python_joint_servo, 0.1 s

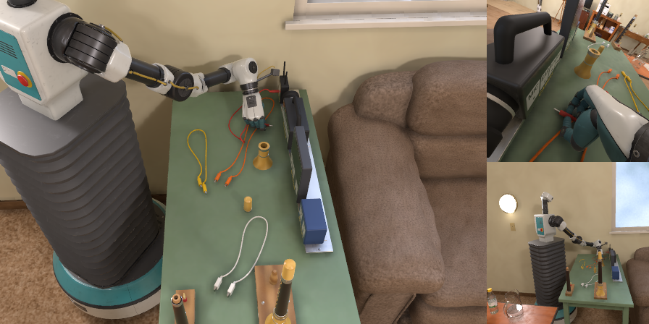R joints 39 9 34 -27 -94 153, 464 -440 756, 15 -26 -95, -87 -50 0, 0, tips 18 35 106, 19 55 108, 6 43 64, -10 41 57, -22 41 52. Torso joints 380. Base. Camera -580 -967 1922, 56 33 -76, 52 -86 1
arm.servo_j([0.674, 0.151, 0.588, -0.466, -1.648, 2.666])
arm.gripper.move(0.000)
arm.move_thumb(0.018, 0.035, 0.106)
arm.move_index(0.019, 0.055, 0.108)
arm.move_middle(0.006, 0.043, 0.064)
arm.move_ring(-0.010, 0.041, 0.057)
arm.move_little(-0.022, 0.041, 0.052)
torso.move(0.380)
base.move(0.000, 0.000, 0.000)

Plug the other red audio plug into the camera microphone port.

arm.servo_j([0.636, 0.159, 0.680, -0.465, -1.687, 2.624])
arm.gripper.move(0.001)
arm.move_thumb(0.018, 0.040, 0.104)
arm.move_index(0.020, 0.050, 0.105)
arm.move_middle(0.006, 0.044, 0.063)
arm.move_ring(-0.010, 0.042, 0.056)
arm.move_little(-0.022, 0.042, 0.051)
